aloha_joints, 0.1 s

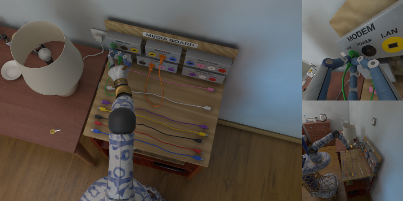R joints -4 57 5 99 -15 -64 155, 759 148 945, 94 34 -4, 13 -44 -89, 4, tips 0 -12 146, 3 3 142, -11 10 146. Torso joints 523. Base. Camera 92 -105 2248, 33 4 -94, 12 -99 0
[-0.072, 1.001, 0.079, 1.723, -0.259, -1.113, 2.705, 0.03, 0.000, -0.012, 0.146, 0.003, 0.003, 0.142, -0.011, 0.010, 0.146, 0.523, 0.000, 0.000, 0.000]

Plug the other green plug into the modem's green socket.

[-0.073, 1.008, 0.080, 1.702, -0.257, -1.099, 2.707, 0.00, 0.000, 0.000, 0.140, -0.004, -0.002, 0.138, 0.005, -0.003, 0.136, 0.523, 0.000, 0.000, 0.000]
